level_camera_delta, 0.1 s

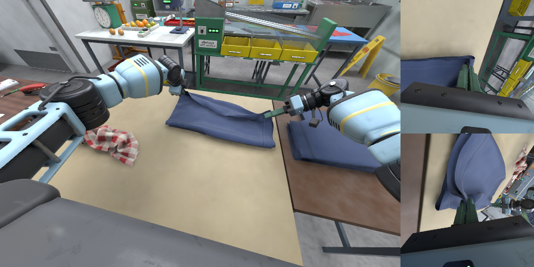R 290 388 426, -75 64 17, -63 -63 -45, 4. L -93 399 628, 13 82 56, 20 -57 80, 3. Base. Camera 445, 0 76 64, 100 0 0

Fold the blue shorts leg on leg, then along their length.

R502504502496503501502 L502505500500500500498 B500500500
